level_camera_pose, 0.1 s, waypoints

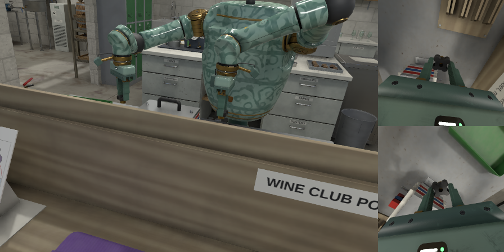R -225 368 1026, 0 100 0, -62 1 78, 36. L 131 339 866, 0 100 0, -32 0 -95, 36. Base. Camera 527, 3 42 91, 100 -7 0
R444592507500600500438501578036 L533585466500600500468500405036 B500500500

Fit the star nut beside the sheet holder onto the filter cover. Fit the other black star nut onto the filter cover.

R445590507500600500426501567026 L533585467500600500516500401026
